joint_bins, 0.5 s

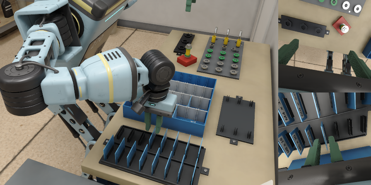R joints 130 70 -100 115 -87 89 -45, 451 -362 78, -1 0 -100, -100 1 1, 20. L joints 149 56 -92 116 -65 103 -118, 419 261 245, -1 0 -100, 0 -100 0, 110. Torso joints 362. Base. Camera 605 -908 631, -27 75 -60, 94 34 0

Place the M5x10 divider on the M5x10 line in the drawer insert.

119 128 125 128 121 119 128 46 128 128 128 128 128 128 128 255 128 128 128 128
